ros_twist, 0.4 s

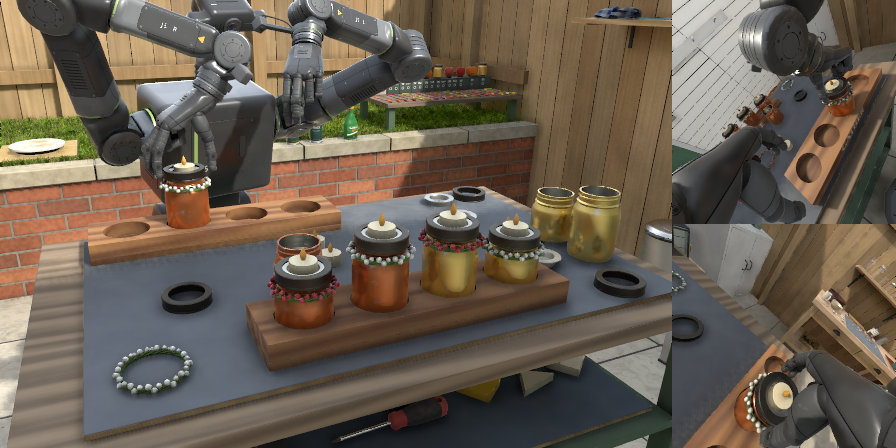R 362 -189 1010, 0 -2 -100, -12 -99 2, 83, tips 16 -3 124, 24 96 125, 6 96 125, -10 41 58, -22 41 53. L 361 53 1078, 1 -1 -100, -75 66 -1, 75, tips 15 -2 124, 24 -91 125, 6 -92 125, -10 -41 66, -21 -39 60. Base. Camera 1336 -567 1290, -75 55 -36, 59 81 0

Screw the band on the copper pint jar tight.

right_twist: {linear: {x: 0.001, y: 0.000, z: -0.001}, angular: {x: 0.00, y: 0.01, z: 1.94}}
right_gripper: {position: 0.086}
right_thumb: {thumb_x: 0.000, thumb_y: 0.000, thumb_z: 0.000}
right_index: {index_x: 0.000, index_y: 0.000, index_z: 0.000}
right_middle: {middle_x: 0.000, middle_y: 0.000, middle_z: 0.000}
right_ring: {ring_x: 0.000, ring_y: 0.000, ring_z: 0.007}
right_little: {little_x: 0.000, little_y: -0.001, little_z: 0.009}
left_twist: {linear: {x: -0.001, y: 0.000, z: 0.000}, angular: {x: 0.00, y: 0.00, z: 0.00}}
left_gripper: {position: 0.074}
left_thumb: {thumb_x: 0.000, thumb_y: 0.000, thumb_z: 0.000}
left_index: {index_x: 0.000, index_y: 0.000, index_z: 0.000}
left_middle: {middle_x: 0.000, middle_y: 0.000, middle_z: 0.000}
left_ring: {ring_x: 0.000, ring_y: 0.000, ring_z: 0.000}
left_little: {little_x: 0.000, little_y: 0.000, little_z: 0.000}
cmd_vel: {linear: {x: 0.000, y: 0.000}, angular: {z: 0.000}}
